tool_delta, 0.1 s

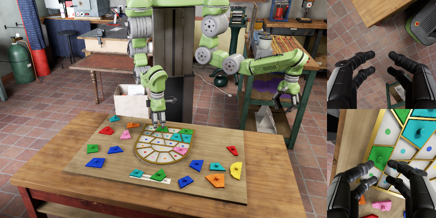R -34 658 1021, 0 100 0, 19 0 -98, 25, tips 18 -21 147, 18 20 147, -18 16 146, -18 -17 146. L 591 609 1081, -1 100 0, -72 0 70, 26, tips 18 21 147, 18 -21 147, -18 -21 147, -18 21 147. Base. Camera 716, -1 49 87, 100 1 0

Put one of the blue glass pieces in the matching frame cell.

R473515495500500500501t500500500i500501500m500504500r500496500 L500500500500500500501t500500501i500500500m500500500r500501500 B500500500
